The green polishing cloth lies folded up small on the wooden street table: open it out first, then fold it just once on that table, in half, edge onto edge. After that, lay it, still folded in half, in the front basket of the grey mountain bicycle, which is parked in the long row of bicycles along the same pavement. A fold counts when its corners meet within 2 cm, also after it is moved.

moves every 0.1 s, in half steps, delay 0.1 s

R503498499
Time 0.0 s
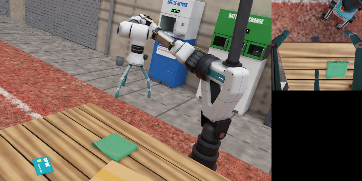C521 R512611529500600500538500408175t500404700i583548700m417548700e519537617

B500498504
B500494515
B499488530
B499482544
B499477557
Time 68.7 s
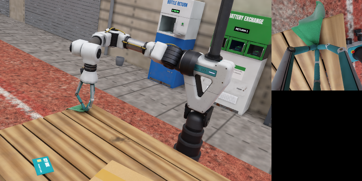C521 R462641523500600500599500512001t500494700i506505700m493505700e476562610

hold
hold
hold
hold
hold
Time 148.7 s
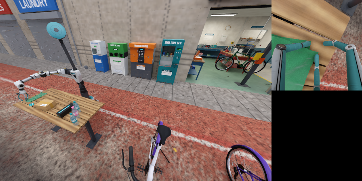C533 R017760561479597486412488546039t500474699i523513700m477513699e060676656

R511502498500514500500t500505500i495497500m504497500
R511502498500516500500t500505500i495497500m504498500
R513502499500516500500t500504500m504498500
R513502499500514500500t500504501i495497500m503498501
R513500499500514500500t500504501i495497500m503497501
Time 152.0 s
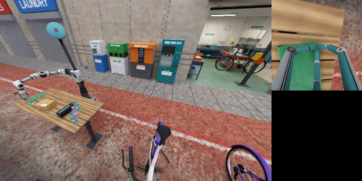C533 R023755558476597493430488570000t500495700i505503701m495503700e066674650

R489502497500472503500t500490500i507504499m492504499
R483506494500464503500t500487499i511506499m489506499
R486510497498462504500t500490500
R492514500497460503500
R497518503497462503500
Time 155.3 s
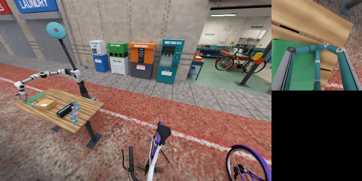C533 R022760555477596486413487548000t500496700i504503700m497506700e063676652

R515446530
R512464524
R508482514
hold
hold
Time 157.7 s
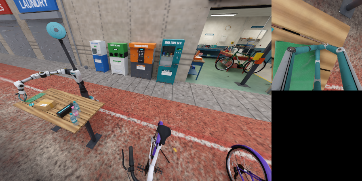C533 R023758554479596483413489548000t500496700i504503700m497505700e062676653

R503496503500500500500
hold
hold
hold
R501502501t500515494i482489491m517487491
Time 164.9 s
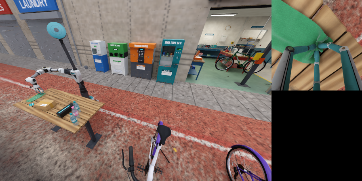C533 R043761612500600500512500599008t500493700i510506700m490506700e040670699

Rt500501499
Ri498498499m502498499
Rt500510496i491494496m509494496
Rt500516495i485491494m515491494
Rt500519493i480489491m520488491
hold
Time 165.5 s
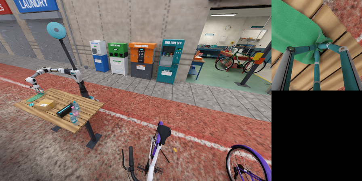C533 R043761612501600500512500599004t500496700i509506700m491506700e040670699

hold
R503488503
R501472501
R501450499
R502434493
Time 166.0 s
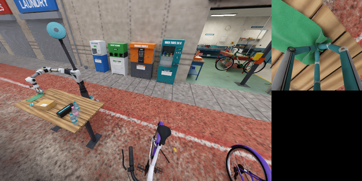C533 R043758612501600500512500599003t500496700i509506700m492506700e040669700

R502430487
R502434484
R502454487
hold
hold
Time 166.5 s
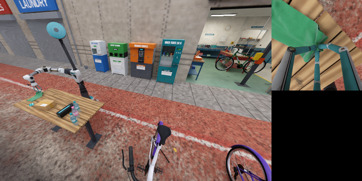C533 R043747609501600500512500599003t500496700i509506700m492506700e041666698

hold
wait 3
R500474492
R498450480
R498420466e515470469
R497400459e521460458
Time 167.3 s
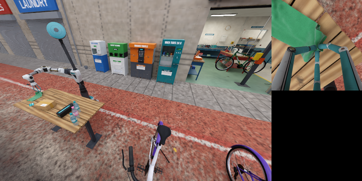C533 R042743607501600500512500599003t500496700i509506700m492506700e042663696

R497380456
R499366455
R499360458
R500356459
R500356462
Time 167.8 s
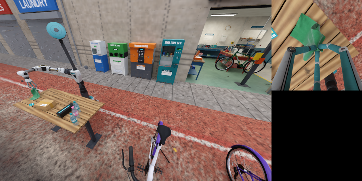C533 R041719599501600500512500599003t500496700i509506700m492506700e048653687

R501354466499504501500
R501360475497516500500e547446451
R505368485497532500500
R515382505496544498500
R532392525497548497500
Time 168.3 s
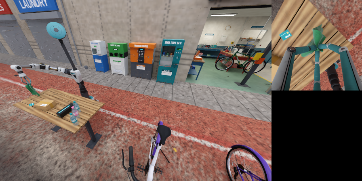C533 R041692593501600499522501598003t500497700i509506700m492506700e056643678

R547410544496550496500
R559422557496550496500
R564440563496552496500
R569452567496552496500
R570464566496552496500
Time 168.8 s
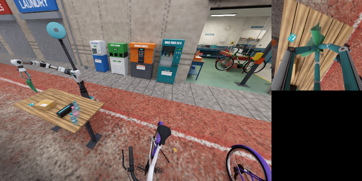C533 R050676601503600495554503584003t500497700i509506700m492507700e055637689

R570472566496550496500e482494569
R569478565496550496500e484496565
R567482563497550494500e485498563
R566484562497552494500
R563486559496552493500
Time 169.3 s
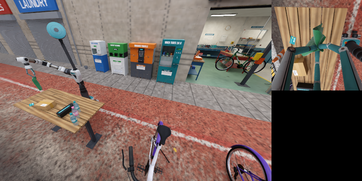C533 R063671613503600491580503561003t500497700i508506700m492507700e052635702

R560488556495552494500
R558490553495552494500
R556490551497550494500
R554492548497550494500
R551492546497550494500
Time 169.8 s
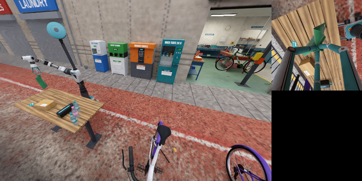C533 R074669624502599486596502529003t500497700i508506700m492507700e051636711

R547494544496552496500e491514528
R545494543496552496500
R543496540496552496500
R540496537497552494500
R539494532497550494500e491514514
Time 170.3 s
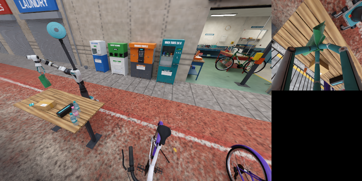C533 R083668632500599483600499494003t500497699i508506700m492507700e050637716

R534496531497550494500e491514511
R532496528496550496500
R529498525496552496500
R529496525496552496500
R526498522496552496500
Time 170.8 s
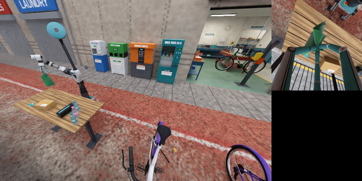C533 R089668637497598481592495460003t500497699i508506700m492507700e050637718

R522498518496550496500
R519498515496550496500
R517496512496548496500
R512498510496536496500
R508498506
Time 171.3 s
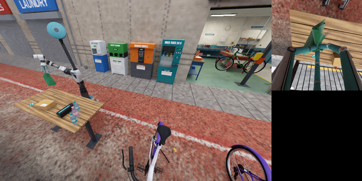C533 R092668640493598480572491432003t500497699i508506699m492507700e051635720

hold
hold
hold
hold
hold
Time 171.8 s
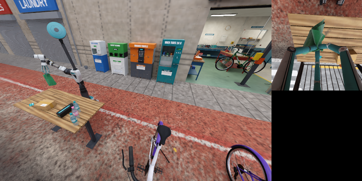C533 R092668641493598479568490428003t500497699i508506699m493507700e051635720

hold
hold
hold
hold
hold
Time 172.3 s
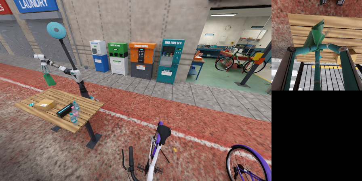C533 R092668641493598479568490428003t500497699i508506699m493507700e051635720

hold
hold
hold
R504492502e492510494
R504480504e489510485
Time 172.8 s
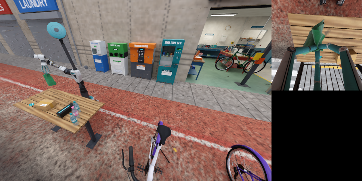C533 R092668641493598479568490428003t500497699i508506699m493507700e051635720

R504464504e485502478
R504448504499500501500e487490477
R504434504e491478476
R506434503e492472480
R504436502e495468483
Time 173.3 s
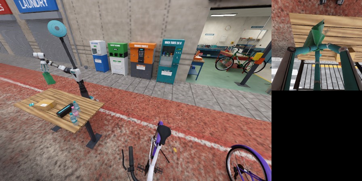C533 R093658641492597479568489428003t500497699i508506699m493507700e049632715

R503440500e495466489
R503442500e496464490
R504442502e496464493
R503444500e496464493
R503442500e496464490
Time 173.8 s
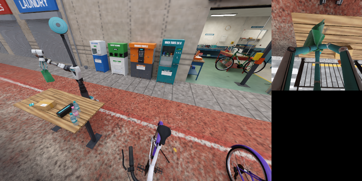C533 R093647641492597479568489428003t500497699i508506699m493507700e049624712

R503444500e496462490
R503440500e496458493
R503442500e499454499
R503448500e497454503
R504460499e496460507
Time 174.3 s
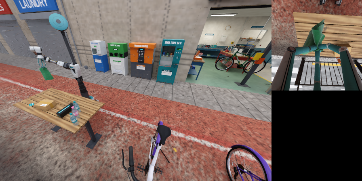C533 R092636641492597479568490428003t500497699i508506699m493507700e049614710

Re496478507
R503488500500500500500
hold
R501496501
hold
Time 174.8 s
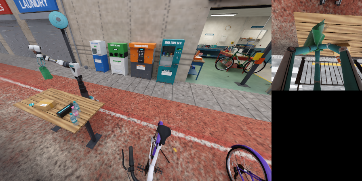C533 R092633641493597479568490428003t500497699i508506699m493507700e049611710

hold
B500501500
B500503502
B500507506
B499512512
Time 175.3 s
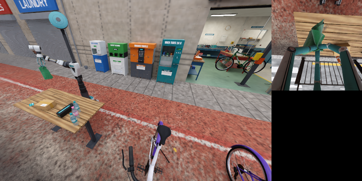C533 R093633640493597479569489428003t500497699i508506699m493507700e050611709

B499518518
R511496498501500501500 B498524523
B498530528
R510496499 B497535533
B497539537
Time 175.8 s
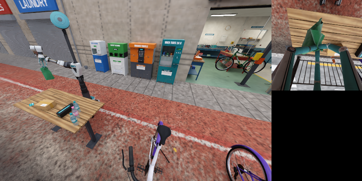C533 R113633629495598479575490434003t500497699i508506699m492507700e064610693

B496543542
B495548547
B495552551
B494556555
B494560558
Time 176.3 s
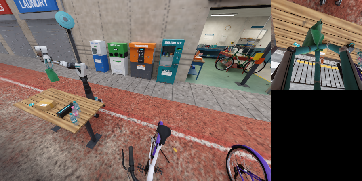C533 R153633612498598478585490448003t500497699i508506699m492507700e094610668

B493564562
B493568565
B492570568
B491572570
B491574572
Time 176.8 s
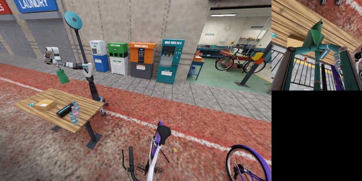C533 R212633601503598478595490469003t500497699i508506699m492507700e141610642

B491576573
B491577574
B490578576
B490579577
B490579577
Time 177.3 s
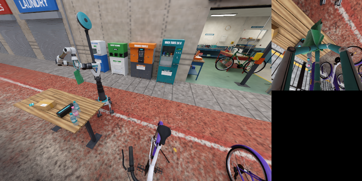C533 R280633606509598480599490495003t500497699i508506699m492507700e201610626

B490579576
B490578575
B491577574
B491575573
B491573572
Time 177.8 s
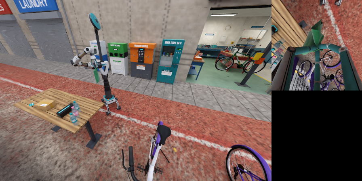C533 R345633629514598483597490522003t500497699i508506699m492507700e263611627

B491571569
B492569567
B493566564
B493562561
B494559557
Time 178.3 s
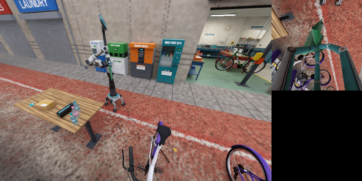C533 R395633663517598487589490544003t500497699i508506699m492507700e315611642

B494555553
B495551549
B495546545
B496542541
B497537536
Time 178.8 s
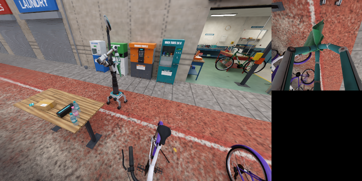C533 R425633694519598490581490558003t500497699i508506699m492507700e350611660

B497532531
B498527526
B498522521
B499516515
B499510510
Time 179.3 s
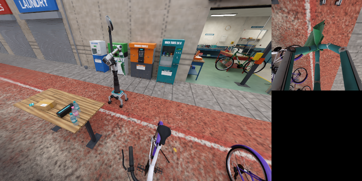C533 R439633712520598491575490565003t500497699i508506699m492507700e367611671

B500505505
B501501502
B504500500
B508500500
B512500499
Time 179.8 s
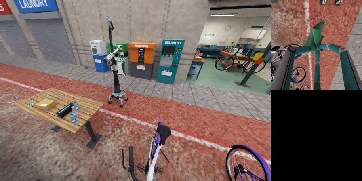C533 R441633713521598492574490566003t500497699i508506699m492507700e370611672

B515500500
B518500500
B522500500
B526500500
B529500500
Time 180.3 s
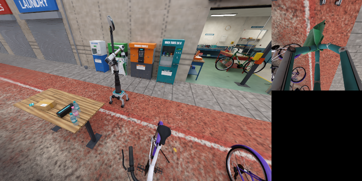C533 R450633710520598492574490566003t500497699i508506699m492507700e380611668

B532500500
B535500500
B539500500
B542500500
B545500501
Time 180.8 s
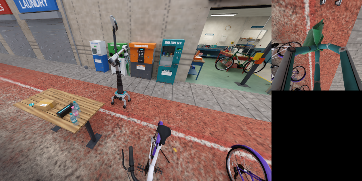C533 R468633703520598492574490566003t500497699i508506699m492507700e397611662

B548501501
B551501500
B554500500
B556500500
B559500500
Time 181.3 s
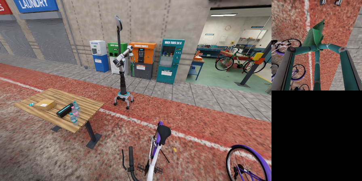C533 R495633692520598492574490566003t500497699i508506699m492507700e422611652

B561500500
B564500501
B566501501
B568501500
B570500500
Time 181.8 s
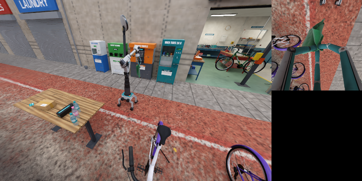C533 R523633682520598492574490566003t500497699i508506699m492507700e452611640

B571500500
B573500501
B575500501
B577500500
B577501500
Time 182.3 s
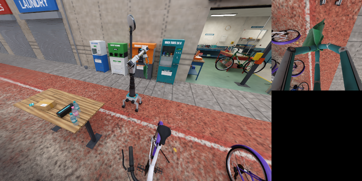C533 R558633668520598492574490566003t500497699i508506699m492507700e488611626

B578501500
B579501501
B581500501
B581500500
B581500500
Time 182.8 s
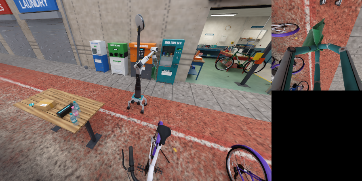C533 R597633654520598492574490566003t500497699i508506699m492507700e526611612

B581500500
B582500501
B582500501
B581501500
B581501500
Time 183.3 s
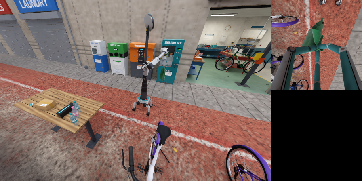C533 R636633638520598492574490566003t500497699i508506699m492507700e565611597

B581501500
B580500501
B579500501
B578500501
B577500500
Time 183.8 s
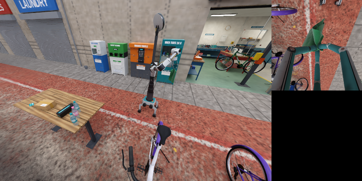C533 R674633624520598492574490567003t500497699i508506699m492507700e604611582

B575500500
B574500500
B572501500
B571501500
B569501501
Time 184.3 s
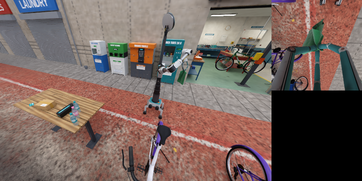C533 R710633610520598492574490567003t500497699i508506699m492507700e639611569

B567500501
B565500500
B563500500
B560500500
B557500501
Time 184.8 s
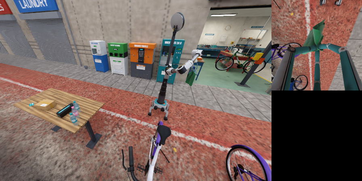C533 R741633599520598492574490567003t500497699i508506699m492507700e670611557

B555500500
B552500500
B549500500
B546501501
B544501500
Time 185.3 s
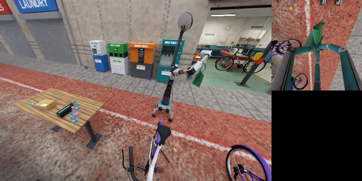C533 R765633590520598492574490567003t500497699i508506699m492507700e695611548

B541500500
B537500500
B534500500
B531500500
B527500500
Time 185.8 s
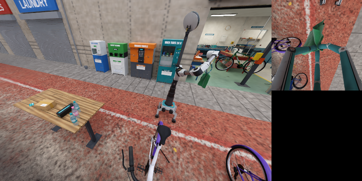C533 R783633583520598492574490567003t500497699i508506699m492507700e712611541

B523500501
B520500500
B517500500
B514500500
B510500500
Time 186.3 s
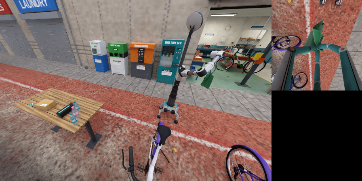C533 R792633579520598492574490567003t500497699i508506699m492507700e722611537

B506500500
hold
B502500500
B505500500
B509500500
